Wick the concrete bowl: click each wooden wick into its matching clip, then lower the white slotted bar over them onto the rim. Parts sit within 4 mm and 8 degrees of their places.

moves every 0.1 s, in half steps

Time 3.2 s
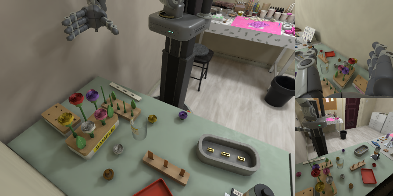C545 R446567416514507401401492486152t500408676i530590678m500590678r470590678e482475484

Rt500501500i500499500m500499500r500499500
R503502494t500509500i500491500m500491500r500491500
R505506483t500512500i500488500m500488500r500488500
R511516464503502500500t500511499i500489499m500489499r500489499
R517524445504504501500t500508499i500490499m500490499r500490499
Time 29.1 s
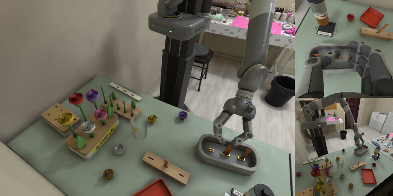C545 R582645337468571437408495540023t500478674i530524678m500525678r470524678e602520444

Rt500493503
Rt500492504
Rt500491504
R497522506t500490504
R497510506t500490504
R494490503t500490504
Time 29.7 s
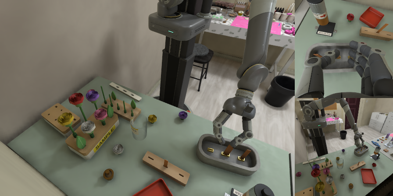C545 R581645338468571437408494540026t500475675i530524678m500525678r470524678e602519444

R489462501t500491504
R471442493501500501500t500495502m500499500
R444442487501504499500t500503499
R421454480500506497500t500506497e464464489
R411466473500506497500e467478486
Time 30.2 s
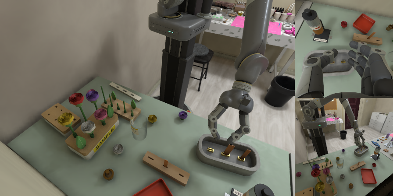C545 R570632335467572439409494542030t500470677i530524678m500524678r470524678e593508442

R410476475500506497500
R404484475500506497500
R402494474500506494500
R404504472500506494500
R407512475500506497500
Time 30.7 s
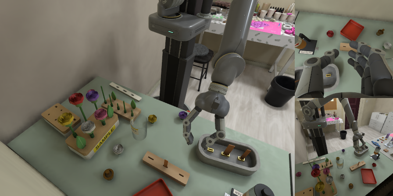C545 R544629328467573441412498547027t500473676i530524678m500524678r470524678e583507435

R407520475500506497500
R415532477498506496500
R427542480
R451542486
R477534490
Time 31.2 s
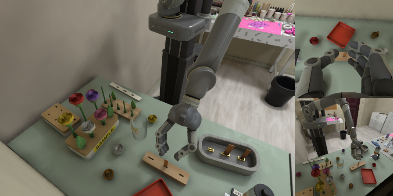C545 R522638322466574442414500550027t500473676i530524678m500524678r470524678e583522427

R491522498
hold
hold
R500500500500502500500
hold
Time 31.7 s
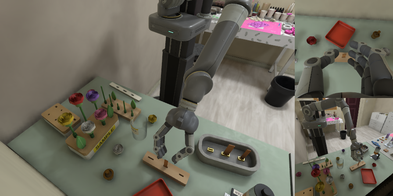C545 R521641322466574442414500551027t500473676i530524678m500524678r470524678e585527426

hold
hold
R499508501501500501500t500501500r500499500
R497518500503502503500t500504499i500498499m500498499r500498499
R497528497506506503500t500501500i500499500m500499500r500499500e432474471
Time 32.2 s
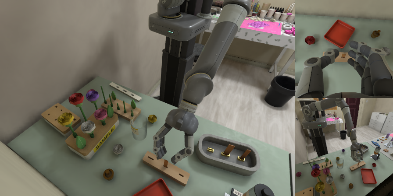C545 R521643322464574443414498551026t500474676i530524678m500523678r470524678e582526425

R500534494507508504500t500503500i500498500m500498500r500498500e409470464
R500536497504506504500t500504499i500497500m500497500r500497500e443498473
R503536500501502501500t500501500i500500501m500499500r500499500e485522487
R504530501t500503500i500499500m500498500r500498500e505526494
R501520501t500499501m500500501r500500501e508520497
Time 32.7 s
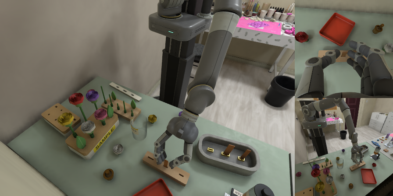C545 R521653321460575447417494555020t500477675i530522678m500521678r470521678e571526419

R497510500i500499500e506510500
Rm500501500e503504500
Rr500500499e501500501
Rt500504500i500496500m500495499r500494499e501500501
Rt500505500i500495500m500495500
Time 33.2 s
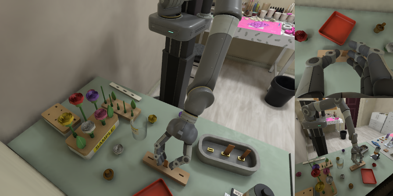C545 R521654321460575447416495555020t500477676i530520678m500520678r470520678e571528418

Rt500505500i500495500m500495500
Rt500501500i500499500m500501500r500501500
Rt500503499i500499499m500499499r500499500
Rt500505498i500498499m500497499r500498500
Rr500497499
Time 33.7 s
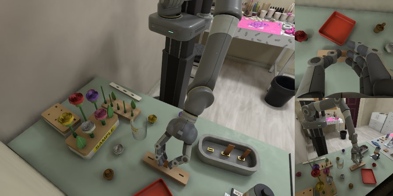C545 R521654321460575447417495555012t500482676i530516678m500518678r470516678e571528418

Rt500505498i500498499m500496499
Ri500498500
Rm500495499r500499500
Rt500503499
R500498500
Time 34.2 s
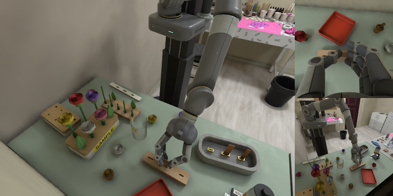C545 R521654321460575447417495555011t500483675i530514677m500518678r470514677e571528418

R500494500e497494500
R500490500e496490502
R500480500m500494498e490480502
R500470500e485468505
R500460500e478458507
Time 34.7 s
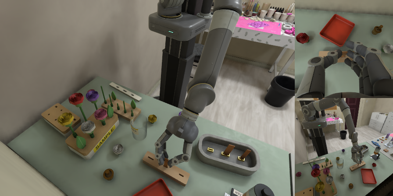C545 R521650321460575447417495555011t500483675i530513677m500518678r470513677e569523419

R501454501e476456508
R514444505e482446516
R533438514500498500500e493440526
R558442523500494500500e515444535
R575454530501492501500e530452541
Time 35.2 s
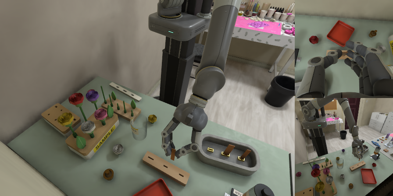C545 R528635324462575446415495553011t500483675i530513677m500517678r470513677e568509425

R585466534501492501500e539464540
R590478535500492500500e542472540
R590490535500492500500
R592502535500492500500
R591512534499492501500
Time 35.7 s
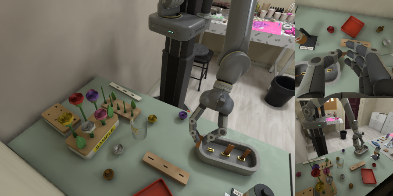C545 R553630333466575443411495546011t500483675i530513677m500517678r470513677e580502436

R588518534499492501500
R579532531500494500500
R561544525
R536540514500498500500
R517530505
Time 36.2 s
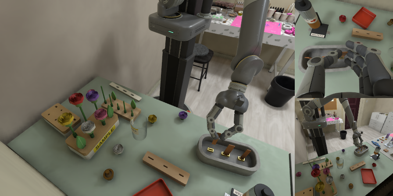C545 R572639340468574441409494542011t500483675i530513677m500517678r470513677e592508441

R504514501
R499504501
hold
hold
R499508501
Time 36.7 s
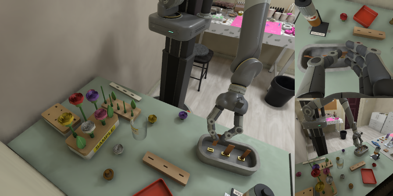C545 R573641341469574441409494541011t500483675i530513677m500517678r470513677e594510441

R497518500500500503500e516522501
R499530499500500506500
R500536500499502507500
R500530500
R501520501
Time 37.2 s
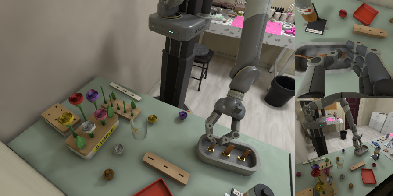C545 R572648340465573441410491542011t500483675i530513677m500517678r470513677e598518440

R501514501t500503500m500493497
R500514500
R500514500
R499512501
hold
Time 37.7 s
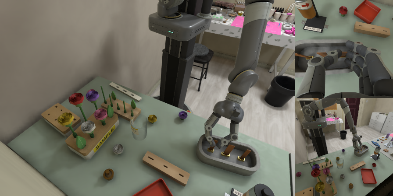C545 R572652341465573441410491542011t500482676i530513677m500517678r470513677e599522440

hold
hold
hold
Rt500502499m500497499r500499500
Rt500499500m500499500r500501500
Rt500498500i500502500m500501500r500502500
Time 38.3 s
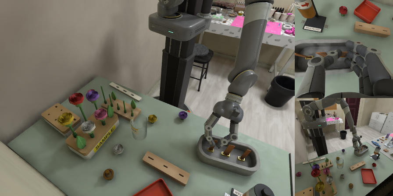C545 R572652341465573441410491542012t500482676i530513677m500517678r470513677e599522440

Rt500497500i500503500m500503500r500504500
Rt500496500i500505500m500504500r500504500
hold
Ri500503501m500501500r500503501
Ri500502501
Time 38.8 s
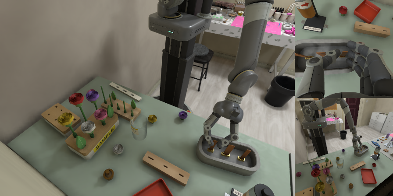C545 R572652341465573441410491542020t500478676i530518678m500521678r470518677e599522440

R500492500t500497500i500504501m500501500r500504501
R500476500r500504500
R499466501i500503500r500503500
R497466503500498500500m500501500
R495470506499498499500
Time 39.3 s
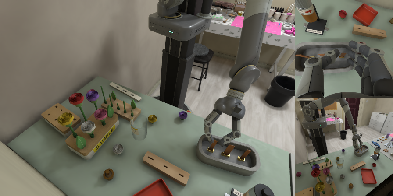C545 R572646341465573441409491542023t500475676i530522678m500522678r470522678e597516441

R489474509497498500500
R481480509497496500500
R475494510497496500500
R478506510e537526525
R490512505e517520508
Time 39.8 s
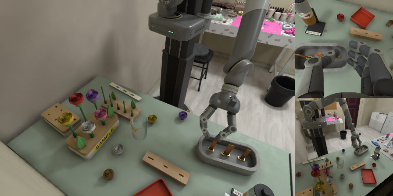C545 R567643343467572438408492539024t500475676i530523678m500522678r470522678e604518448

R497516500e503512494
R500522500e497512489
R501526501e495512488
R500530503e492512485
R499532504503500500500e492512485
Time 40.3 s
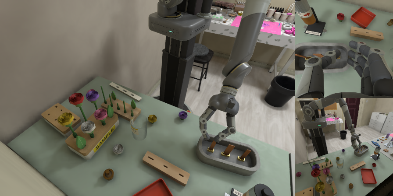C545 R568645343468570437408493540020t500479674i530523678m500522678r470522678e604519446

Rt500495502
R495530506
Rt500492504
Rt500491504
R492522506t500490505e492504488
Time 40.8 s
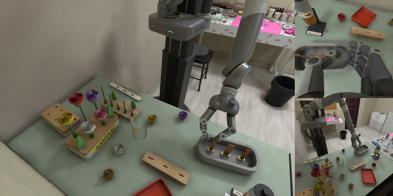C545 R568645343468571437408495540019t500479674i530523678m500522678r470522678e603519446

R492508506t500490505e477482484
R489494506t500490504e471470487
R488482508t500491503
R480476517501498501500t500485501i500508500m500508500r500508500e480466501
R463482532501498501500t500488499i500513500m500513500r500513500e461454492
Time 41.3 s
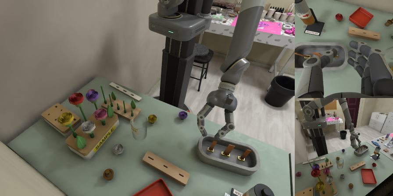C545 R564641346468571438408493539037t500465678i530526678m500526678r470526678e597511444

R451488539503496500500t500494498e444450482
R447494544507490498500t500499498
R447496547510484495500
R446496548510482495500
R439494553511480494500
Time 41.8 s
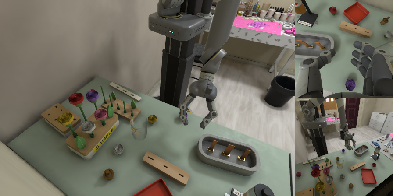C545 R550640359478576440404493526050t500462676i530535678m500535678r470535678e575496437

R438496557514476494500
R436496558515474495500
R437498561517474496500
R437498561517472496500
R437500561517472496500
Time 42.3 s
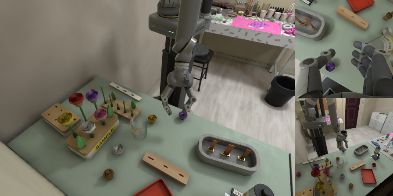C545 R533639375494585447400494501050t500462676i530535678m500535678r470535678e542485436

R437500561518472498500
R441502560517472499500e402482528
R442502558517472499500e407486532
R445502558518472500500e407490534
R445502558517474502500
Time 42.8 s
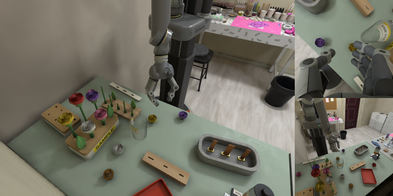C545 R518639392506592462404496474050t500462676i530535678m500535678r470535678e515480444

R448504558517474502500
R451506561516472503500
R448506566517472505500
R447506574519470506500
R446508578517468508500
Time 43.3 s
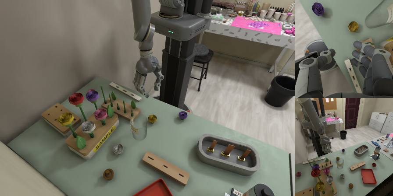C545 R503640411510597479415497448050t500462676i530535678m500535678r470535678e493480457

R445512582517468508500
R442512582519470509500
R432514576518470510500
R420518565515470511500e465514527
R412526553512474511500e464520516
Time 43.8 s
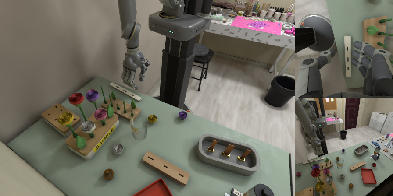C545 R484645432504600495434499425050t500462676i530535678m500535678r470535678e480482468

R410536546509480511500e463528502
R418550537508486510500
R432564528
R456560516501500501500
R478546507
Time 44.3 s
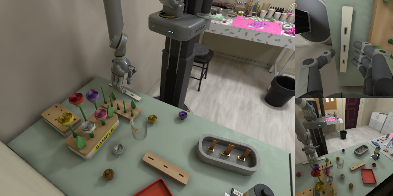C545 R466660440501600500440500420050t500462676i530535678m500535678r470535678e469494465

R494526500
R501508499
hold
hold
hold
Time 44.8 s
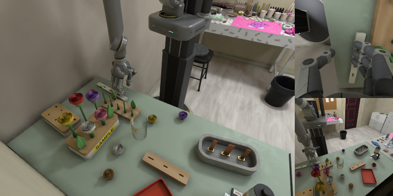C545 R466662440500600500440500420050t500462676i530535678m500535678r470535678e469496461

hold
R489500509
R474498520
R452496529
R432496530
